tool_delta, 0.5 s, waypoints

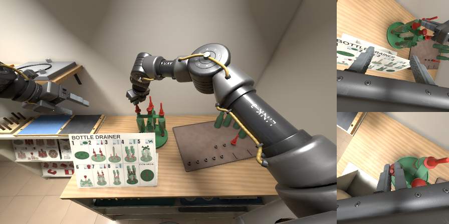R -187 390 546, -36 86 35, 70 0 71, 9. L -356 277 352, 30 82 49, 90 -41 13, 76. Base. Head -9 40. Camera 712, 0 65 76, 100 0 0

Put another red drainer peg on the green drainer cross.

R493501512500500500491 L500500500 B500500500
